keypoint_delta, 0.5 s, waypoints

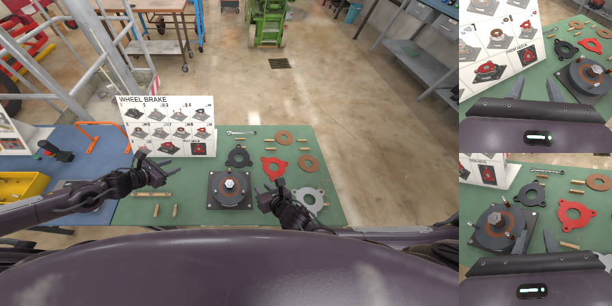R 128 608 226, -25 67 70, 94 0 34, 32. L -228 571 307, 50 59 64, 79 0 -62, 46. Base. Head 0 57. Camera 708, 0 84 54, 100 0 0

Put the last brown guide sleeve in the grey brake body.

R607527420530499517535499499 L501500500499500500499500500 B500500500
